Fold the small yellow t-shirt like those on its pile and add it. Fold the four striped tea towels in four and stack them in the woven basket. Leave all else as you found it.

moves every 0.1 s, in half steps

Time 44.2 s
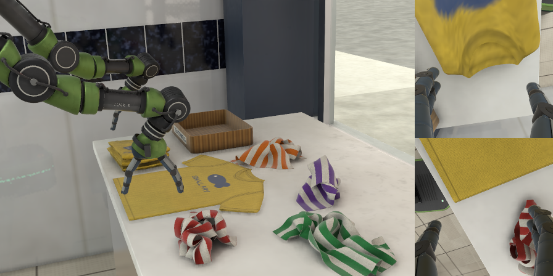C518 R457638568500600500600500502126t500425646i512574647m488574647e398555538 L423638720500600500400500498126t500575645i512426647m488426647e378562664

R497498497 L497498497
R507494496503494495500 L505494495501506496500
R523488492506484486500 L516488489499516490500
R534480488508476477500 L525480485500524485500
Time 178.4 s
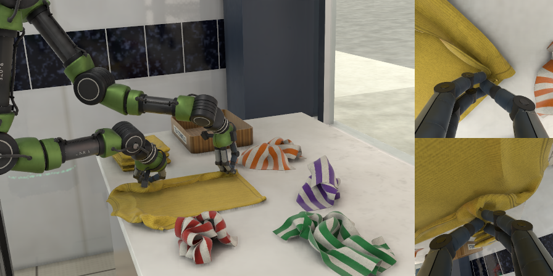C518 R448651614480573566403477496000t500492645i512505647m488505647e372593527 L511655636513599504561489579000t500502643i512495646m488500646e410582637

R504518478494502500500 L502508491
hold
L499500498
hold
R498500501
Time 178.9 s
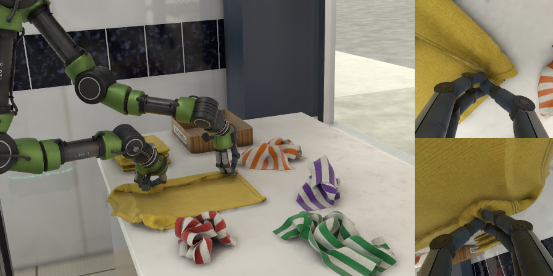C518 R449653611480574564403477497000t500492645i512505647m488505647e372593527 L512656635513599504561489579000t500502643i512495646m488500646e411581636

hold
R498500499
R500500494 L499500496
R503502489 L500500494
R504502484 L501500489
R505504482499498498500 L501500489
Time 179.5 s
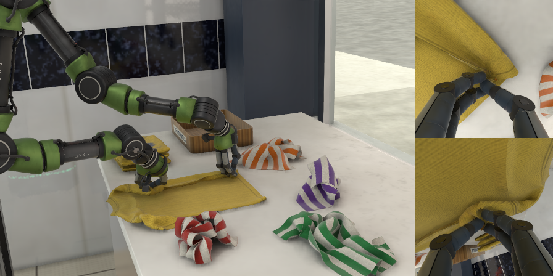C518 R449653610480574564403477497000t500492645i512505647m488505647e371593528 L512656634513599504561489579000t500502643i512495646m488500646e412581636

R505504482 L501500487
R505504482 L501498487
hold
hold
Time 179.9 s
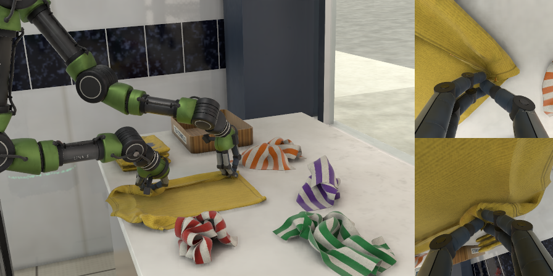C518 R450654607480574564403478496000t500492645i512505647m488505647e370593528 L512656632513599504561489579000t500502643i512495646m488500646e413580635

L499500498500498500500
hold
hold
L498498501
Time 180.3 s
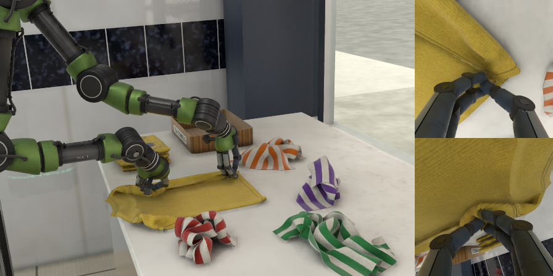C518 R450654607480574564403478496000t500492645i512505647m488505647e370593529 L513656632513599504560489579000t500502643i512495646m488500646e413580635

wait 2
Rt500521488i500484491m500484491 Lt500483490i500516492m500513492
R498498499t500507494i500497496m500497496 L496498499t500497496i500504496m500500497
R499498498t500490499i500513499m500512499 L495498497t500513501i500490500m500488500
R499498496t500484500i500518500m500517500 Lt500518502i500486500m500482501
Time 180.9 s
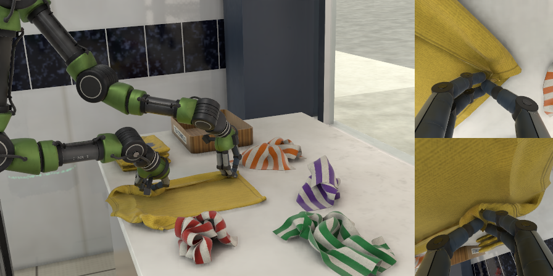C518 R450654607480574564403478496004t500489644i512509645m488510645e370593529 L512656632513599504560489579000t500507643i512492645m488495645e413580635

Rt500482502i500519501m500518501 L495496497t500519503i500484502m500485502
R498496499t500489501i500511501m500511501 L495496497t500511502i500490501m500488501
R498496499t500497501m500504501 L495496497502502499500t500504501i500496501
Ri500500501 L497498497i500499500m500497500
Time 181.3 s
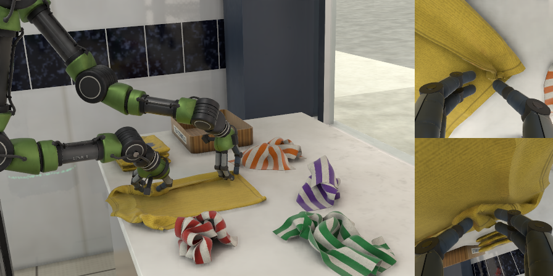C518 R450654606480574564403478496031t500475645i512524646m488524647e370593529 L512656631513599504560488579025t500522646i512480647m488481646e413580635

R499498498i500499500 L497498497
R499498498499500502500i500499500m500499500 L497498497
hold
L496498499
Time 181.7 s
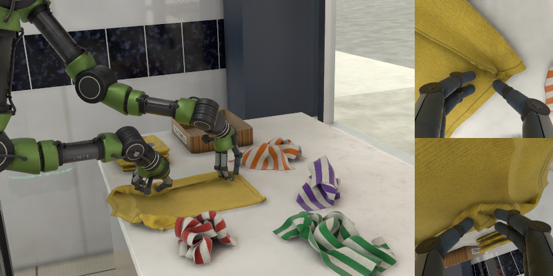C518 R451654606480574564403477496030t500476646i512523647m488523647e370593529 L512656631513599505561488579024t500522646i512480647m488480646e412580634

hold
hold
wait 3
R501492489499500498500 L499492490
R506484476497500497500 L500484477498498501500
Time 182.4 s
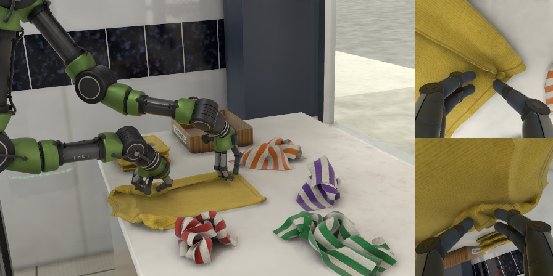C518 R451654606480575563403477496030t500476646i512523647m488523647e370593529 L512656631513599505561488579024t500522646i512480647m488480646e412580634

R509474464492500494500 L498476471498500501500
R512466455486500494500 L494468471498502501500
R516458448479500493500 L490460478500506500500
R520452440475500493500 L484454486500508500500
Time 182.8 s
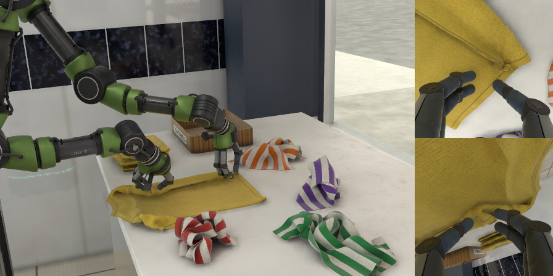C518 R453649599482579559402479498030t500476646i512523647m488523647e367592530 L511651626513599504561489578024t500522646i512480647m488480646e411581633

R524446437471500492500 L483448490500510500500
R525444435470500490500 L479446493500510500500
R530444429468502490500 L477448494501510502500
R535448426468504490500 L474452497501510502500
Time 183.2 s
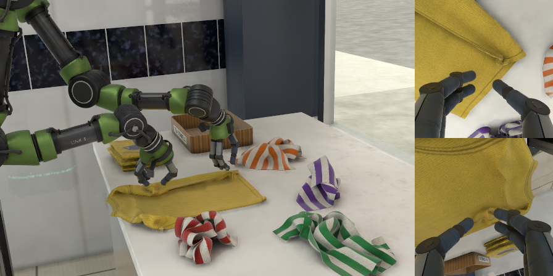C518 R457641589486587546401484501030t500476646i512523647m488523647e367593531 L509643625513599503565489575024t500522646i512480647m488480646e407583634

R544450419469506492500 L468458503499508504500
R552452412469510494500 L463464508500508506500
R557454409469510494500 L460466511498506509500
R561456406469512494500 L458468514499506511500
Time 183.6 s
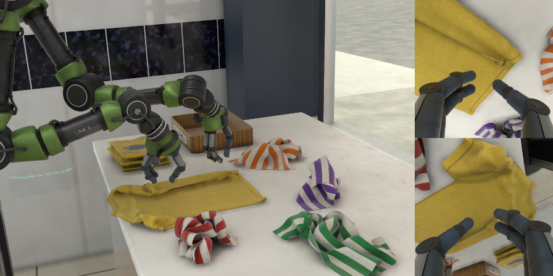C518 R465634575491594532401488507030t500476646i512523647m488523647e370594535 L504638625511599503569490572024t500522646i512480647m488480646e402586635

R561456406471512494500 L458468514497506511500
R563456405471512494500 L458470514496506509500
R561456406469512492500 L458470512496506509500
R563456405469512492500 L458470512498506509500
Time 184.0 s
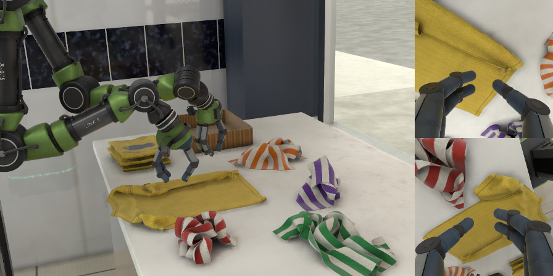C518 R475627560496598518401493515030t500476646i512523647m488523647e378596539 L497633627506600501571495570024t500522646i512480647m488480646e399588637

R561456406469512492500 L458468512498506509500
R558458411471512494500 L460470513498506509500
R542470434478508496500 L469478509498504507500
R523482462
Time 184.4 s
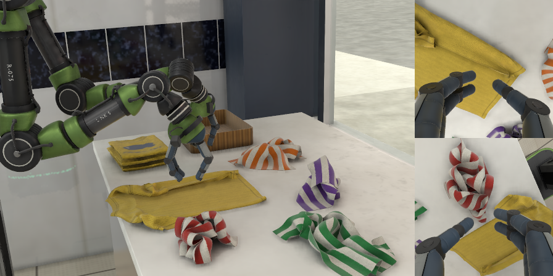C518 R484621546500600503402499521030t500476646i512523647m488523647e386597541 L491629629501600500574499568024t500522646i512480647m488480646e395590638

hold
R501496496
hold
hold
R512492470500508500500 L484502471500502500500t500503500i500496500m500496500
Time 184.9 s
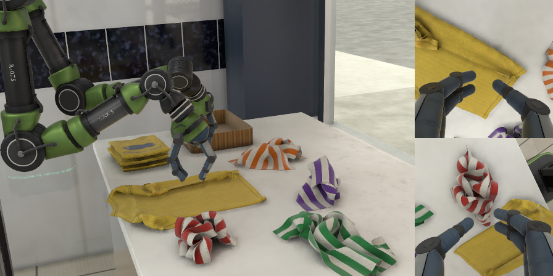C518 R485620544500600500402500522030t500476646i512523647m488523647e388597541 L490628629500600500574500568024t500522646i512480647m488480646e395590638

R526486439500516500500 L471504442500506500500
R539482412500524500500 L458508416500508500500
R544480400500526500500 L453508407500510500500
R543478396499526498500 L452508403500510500500
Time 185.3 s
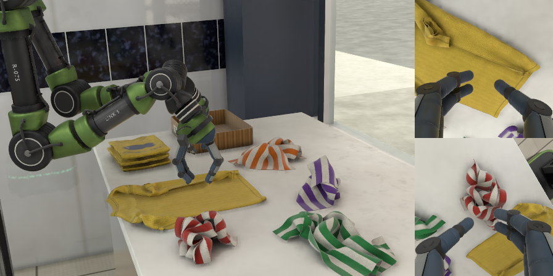C518 R490618533500600501405500532030t500476646i512523647m488523647e394597542 L486629619500600500576500565031t500524646i512476647m488476646e392591636

R543478396498526499500 L452508403500510500500
R543476396498528499500 L452510403500510500500
R544478398498528501500 L452510403501510502500
R543478396500528500500 L452512403501508502500
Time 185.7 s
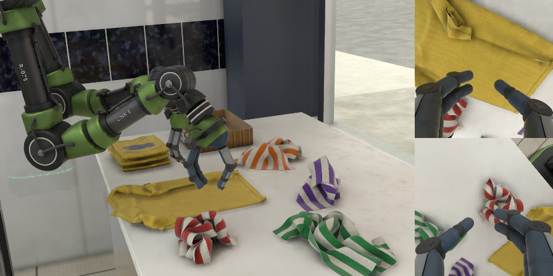C518 R498615517500600500411500545030t500476646i512523647m488523647e405596539 L479631604500600500579500561031t500525646i512476647m488476646e389591632

R541478397500528500500 L456514402500508500500
R537482394498530499500 L462524403498508501500
R532484391498532499500 L469534405
R527488390498532499500 L473544406498506501500
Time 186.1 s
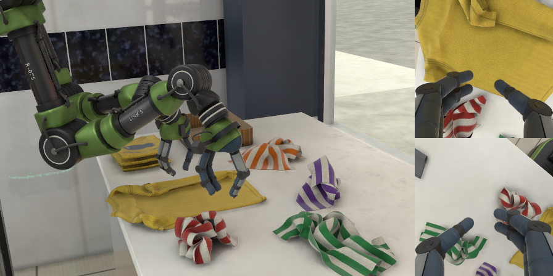C518 R504613500500600501419500559030t500476646i512523647m488523647e415594535 L473634588500600500582500557031t500525646i512476647m488476646e388591627

R525488389500534500500 L475546405
R525490389500534500500 L477548405500506500500
R525490389498534501500 L477548405
R525490389498534499500 L477548405500506500500
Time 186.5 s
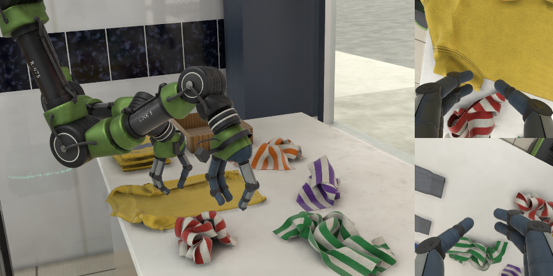C518 R508612483500600501431499572030t500476646i512523647m488523647e424591528 L469642573500600500583500555031t500525646i512476647m488476646e390588621

R522488394498532499500 L477544411
R514490423498524499500 L481532435
R506492457
hold
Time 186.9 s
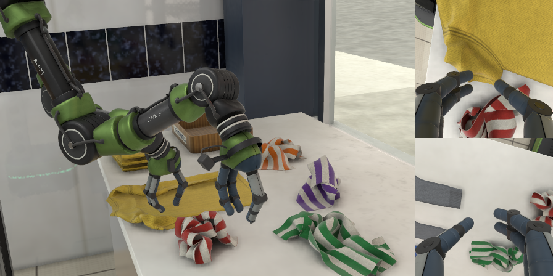C518 R511611469500600500442500581030t500476646i512523647m488523647e430587522 L467648562500600501584500554031t500525646i512476647m488476646e392585614

hold
R498496501500500500500
hold
hold
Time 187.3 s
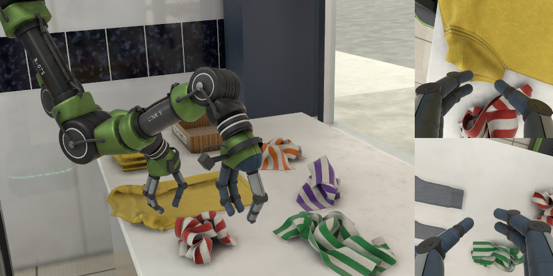C518 R512610468500600500442500582030t500476646i512523647m488523647e431587521 L467648561500600500584500554031t500525646i512476647m488476646e392585614

L499512498
L501526498
L501538498499502498500
R497498503 L501540498
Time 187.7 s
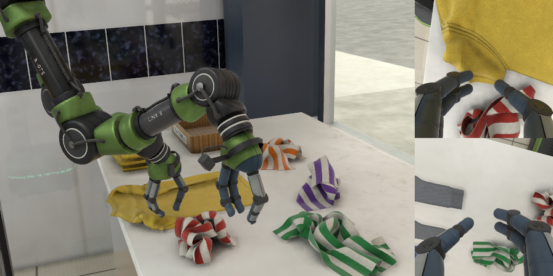C518 R512610468500600500442500582030t500476646i512523647m488523647e431587521 L467651561500600500584500554031t500525646i512476647m488476646e393584613

L499530498
hold
hold
hold
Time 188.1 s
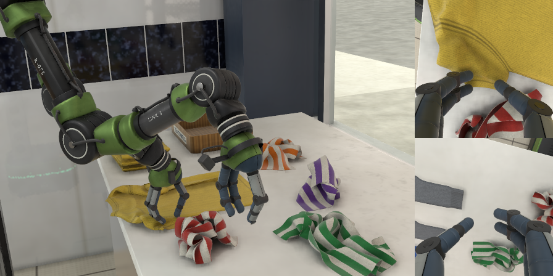C518 R512611468500600500442500582030t500476646i512523647m488523647e431587521 L467655560500600500585500553031t500525646i512476647m488476646e393584613

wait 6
L499500502
L499504502
L499508502
L498512501
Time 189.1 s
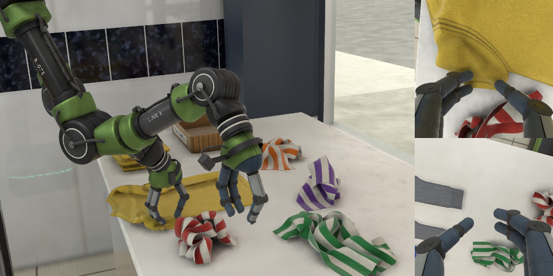C518 R512611468500600500442500582030t500476646i512523647m488523647e431587521 L467656560500600500585500553031t500525646i512476647m488476646e393584613

L496514501
L496514501
L497514503
L499512502498498501500
